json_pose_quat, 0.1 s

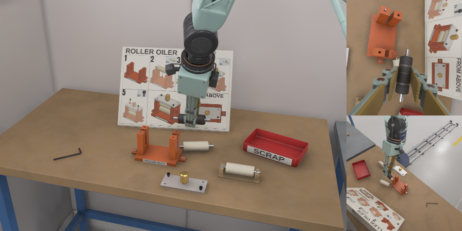R 548 -595 151, 14 -41 -90, 0 -91 41, 31. Camera 301 475 721, 25 -85 -46, -96 -28 0
{"arm": {"position": [0.548, -0.595, 0.151], "rotation": [0.210, 0.975, 0.015, 0.068], "gripper": 0.031}}

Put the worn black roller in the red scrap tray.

{"arm": {"position": [0.497, -0.615, 0.148], "rotation": [0.182, 0.982, -0.008, 0.040], "gripper": 0.001}}
